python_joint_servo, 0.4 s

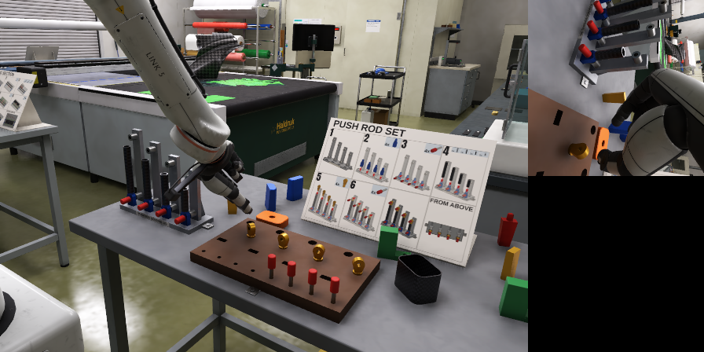R joints 10 19 128 -57 -34 -6, 653 -9 86, 58 -27 -77, 42 91 0, 26, tips 22 33 176, 21 100 178, 9 61 105, -14 57 93, -30 55 85. Torso joints 575. Base. Camera -54 -539 462, 79 51 -33, 55 -83 2
arm.servo_j([0.169, 0.327, 2.234, -0.991, -0.598, -0.104])
arm.gripper.move(0.026)
arm.move_thumb(0.022, 0.033, 0.176)
arm.move_index(0.021, 0.100, 0.178)
arm.move_middle(0.009, 0.061, 0.105)
arm.move_ring(-0.014, 0.057, 0.093)
arm.move_little(-0.030, 0.055, 0.085)
torso.move(0.575)
base.move(0.000, 0.000, 0.000)

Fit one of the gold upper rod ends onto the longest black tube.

arm.servo_j([0.198, 0.350, 2.227, -0.888, -0.579, -0.184])
arm.move_index(0.021, 0.099, 0.178)
arm.move_middle(0.009, 0.062, 0.105)
arm.move_little(-0.030, 0.055, 0.084)
base.move(0.000, 0.000, -0.001)
